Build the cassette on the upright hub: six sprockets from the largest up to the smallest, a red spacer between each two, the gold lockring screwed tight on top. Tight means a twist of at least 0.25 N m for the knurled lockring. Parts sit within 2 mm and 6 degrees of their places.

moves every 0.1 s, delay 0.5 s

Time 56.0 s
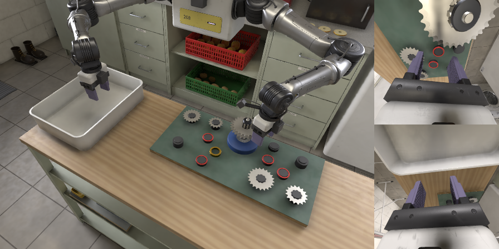C546 R418660442500600500545500589055e394616520 L568677395500600501574500567055e633623445

hold
hold
L500506500
L499512500
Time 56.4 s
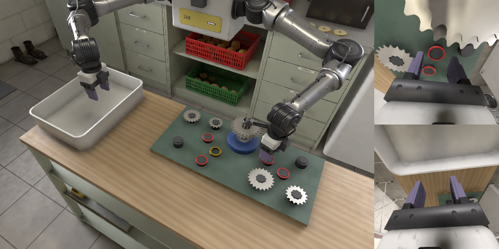C546 R418660442500600500545500589055e394616520 L575691392500600500572500569055e633625445

L499514501
L499511501
L500506500
hold
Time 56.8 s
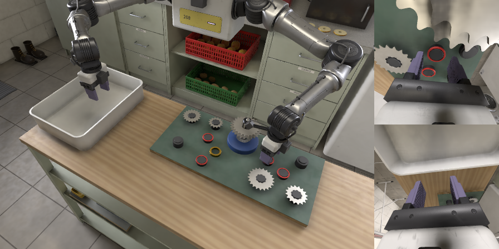C546 R418660442500600500545500589055e394616520 L575692392500600500572500569055e633625445

hold
hold
L500500500500500500475
hold
